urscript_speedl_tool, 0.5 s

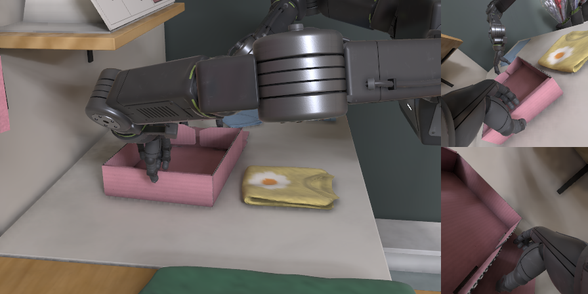R -45 394 1113, -8 100 1, -98 -8 16, 71, tips 12 -2 105, 17 82 106, 3 81 106, -10 82 103, -24 82 89. L -110 359 808, 3 99 15, -23 15 -96, 28, tips 13 -19 104, 18 -60 105, 3 -59 106, -10 -60 103, -23 -62 91. Base. Camera 429, 0 37 93, 100 1 0

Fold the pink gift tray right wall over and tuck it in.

speedl(in_tool([0.001, 0.001, 0.001, 0.00, 0.00, 0.00]), a=5) # right
rq_move(0) # right
set_thumb([0.000, -0.005, -0.002]) # right
set_index([0.000, 0.004, -0.001]) # right
set_middle([0.000, 0.005, 0.000]) # right
set_ring([0.000, 0.007, -0.001]) # right
set_little([0.000, 0.003, -0.002]) # right
speedl(in_tool([-0.004, -0.003, -0.015, 0.03, -0.02, 0.00]), a=5) # left
rq_move(161) # left
set_thumb([0.000, 0.000, 0.000]) # left
set_index([0.000, 0.000, 0.000]) # left
set_middle([0.001, -0.002, -0.001]) # left
set_ring([0.000, 0.000, 0.000]) # left
set_little([0.000, 0.000, 0.000]) # left
set_base([0.000, 0.000, 0.000])
